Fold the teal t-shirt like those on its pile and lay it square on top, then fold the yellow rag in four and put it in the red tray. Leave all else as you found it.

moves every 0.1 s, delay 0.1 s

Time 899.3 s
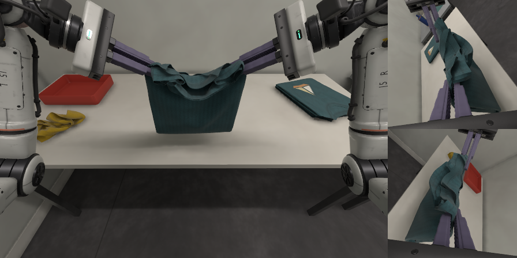C545 R517543348425557534488437577008e586568289 L474543347575557534487563424008e404568288 E500545

hold
hold
hold
hold
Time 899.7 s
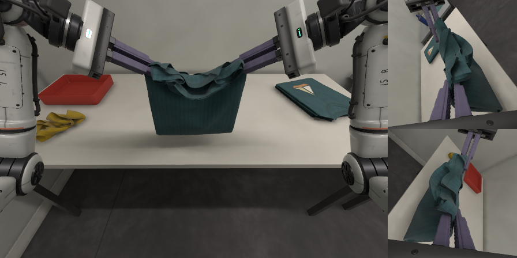C545 R517543348425557534487437577008e586568289 L474543347575557534487563423008e404567288 E500545

hold
hold
hold
hold
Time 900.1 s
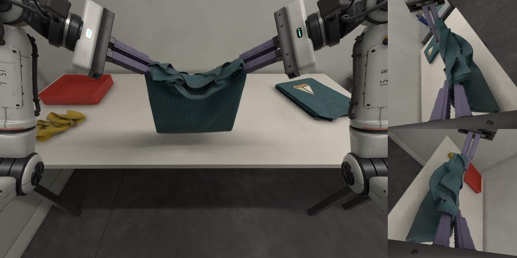C545 R517543348425557534487437577008e586568289 L474543347575557534487563423008e404567288 E500545

hold
hold
hold
R502500500499500500500 L498500500498500500500
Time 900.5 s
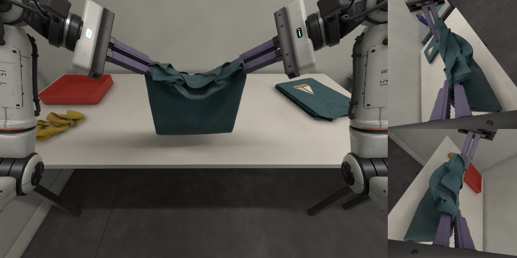C545 R517543348425557534487437577008e586568289 L474543347575557534487563423008e404567288 E500545

R503500500498500500500 L497500500
R505500500497500500500 L495500500498500500500
R506500500497500500500e509494498 L494500500497500500500
R505500500497500500500e512493497 L495499500497500500500
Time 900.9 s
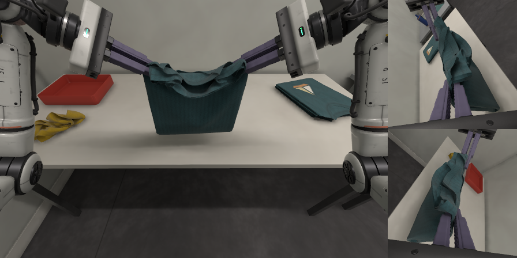C545 R518543348425558532487440579008e588566289 L472543347575558532487560421008e403566288 E500545

R504500499e509494498 L497500500497500500500
hold
R501500500 L499500500
hold
